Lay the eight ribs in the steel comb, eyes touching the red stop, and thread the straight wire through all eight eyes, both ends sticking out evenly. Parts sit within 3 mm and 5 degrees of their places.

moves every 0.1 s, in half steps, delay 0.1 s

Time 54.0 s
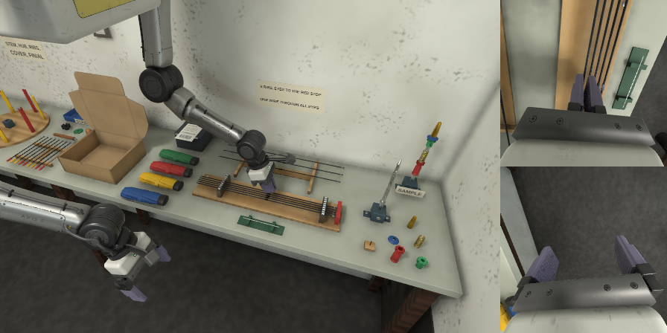C541 R442666336540591487469500405094e354580342 L516677421534593489469500405006e434596454

L502486504
L506484521
L513486545
L526496581499500498500
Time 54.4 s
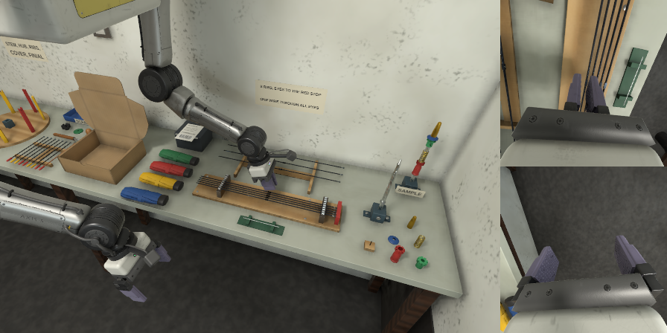C541 R442665336540591487469500405094e354580342 L517674423534593488469500405012e433596456

L535506607498500496500
L539514619
L537518616499500498500
L531514590
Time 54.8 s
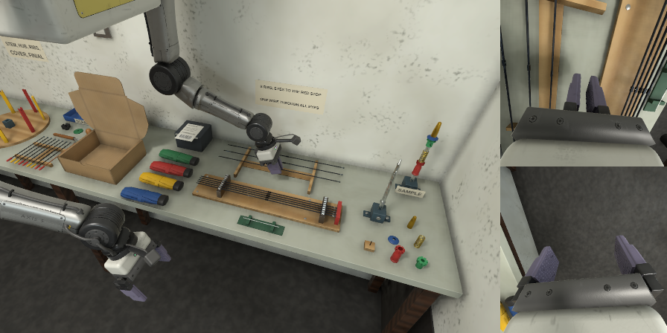C541 R442666337540591487469500405094e354580342 L524676447536593488469500405013e436597470

L519510562501500497500
L508506530
L502504508
hold
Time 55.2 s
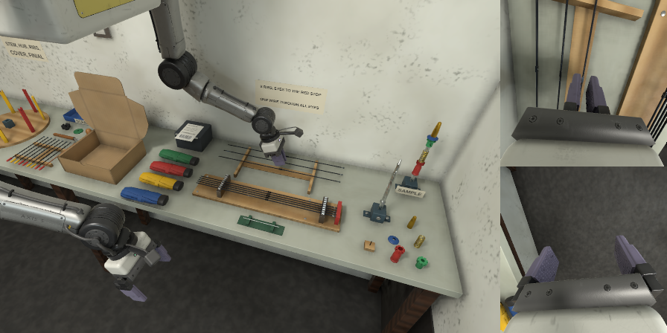C541 R442666337540591487469500405094e354580342 L528677458537592488469500405013e441596480

hold
hold
L497514499
L500526500
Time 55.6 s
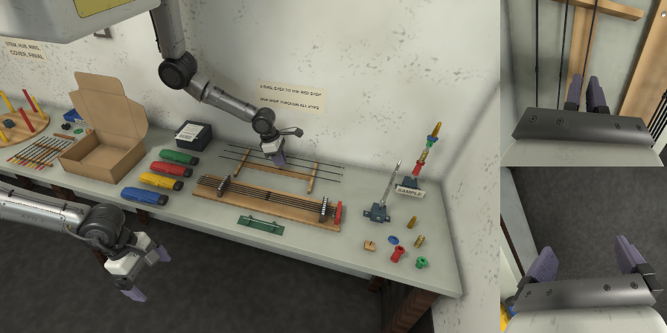C541 R442666337540591487469500405094e354580342 L528678458537592488469500405013e441596480

L500528500
L500520500
L500512500
L500508500
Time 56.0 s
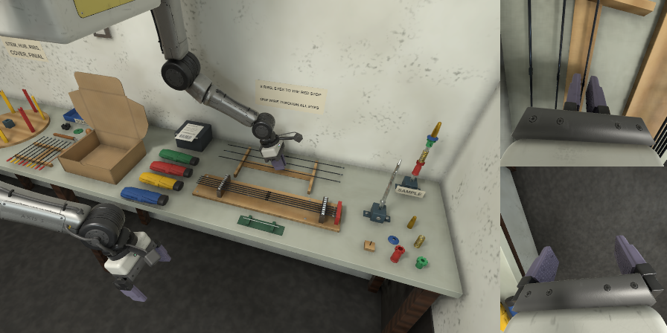C541 R442666337540591487469500405094e354580342 L528683458537592488469500405013e444596478

hold
L500500500
L500500500500500500487
hold
hold
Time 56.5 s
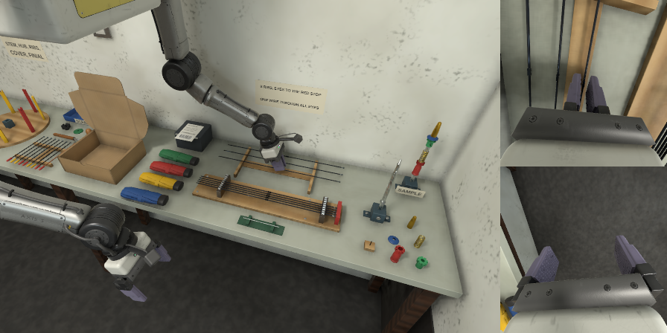C541 R442666337540591487469500405094e354580342 L528684458537592488469500405013e444596478

hold
hold
hold
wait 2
L500488500
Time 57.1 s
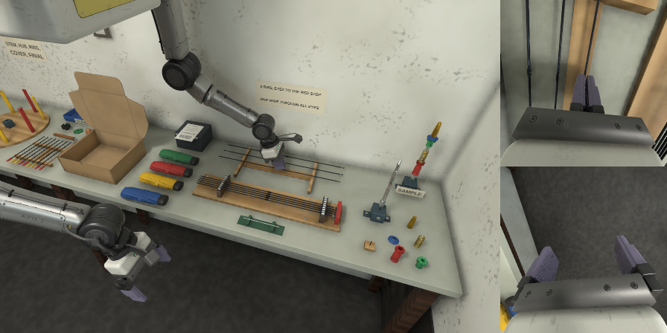C541 R442666336540591487469500405094e354580342 L528684458537592488469500405002e444596478

L498474496
L493462481
L486456458
L474460424
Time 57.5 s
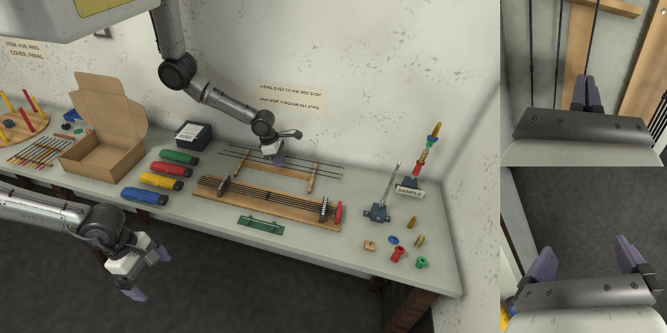C541 R442666337540591487469500405094e354580342 L527679456537592488469500405002e441596478

L464470400
L460484388501500502500
L460494392500500504500
L470498417
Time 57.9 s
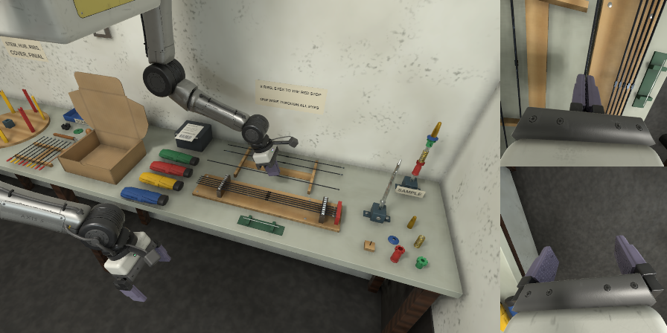C541 R442666336540591487469500405094e354580342 L519672434536593488469500405002e433597466

L479500444501500502500
L491502473
L497500490
hold
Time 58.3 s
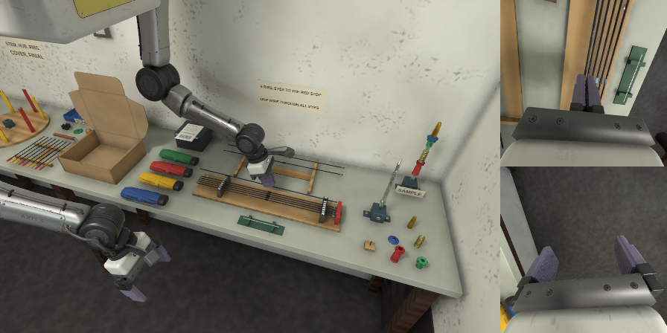C541 R442665336540591487469500405094e354580342 L516672423535593489469500405002e431596457

hold
hold
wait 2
L500512500
L500522500
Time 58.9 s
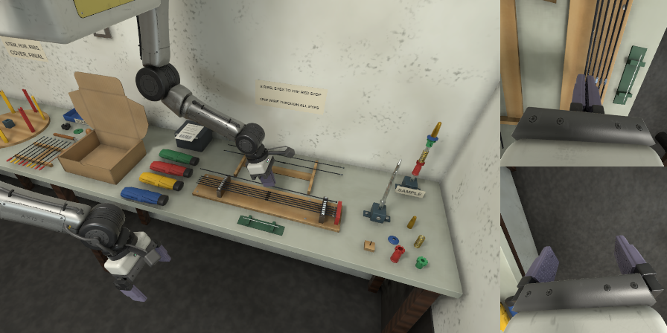C541 R442666337540591487469500405094e354580342 L516672424535593489469500405002e430596457

L500520500
L500514500
L502510499
L504504500
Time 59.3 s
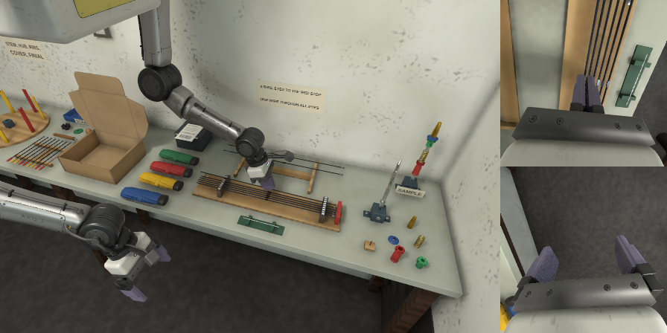C541 R442666336540591487469500405094e354580342 L515676423535593489469500405002e432596457

L506502499
L506500499501500502510
L505500497501500502506
hold
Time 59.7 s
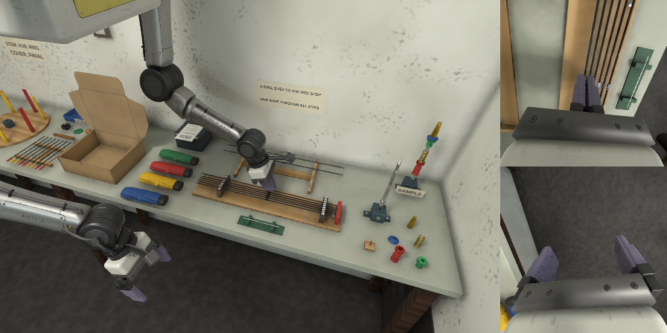C541 R442666337540591487469500405094e354580342 L517677423535593489469500405002e434596456

hold
hold
hold
L498500501
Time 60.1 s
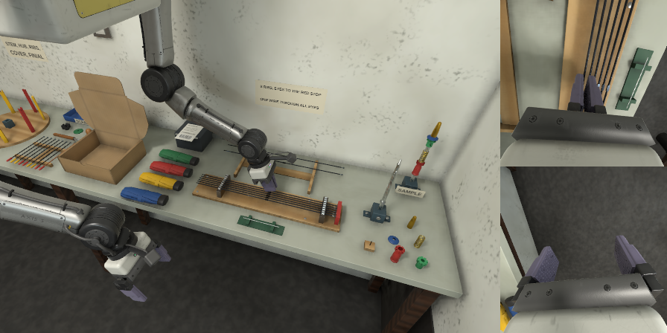C541 R442666336540591487469500405094e354580342 L517677423534593489469500405006e434596456

hold
hold
hold
hold
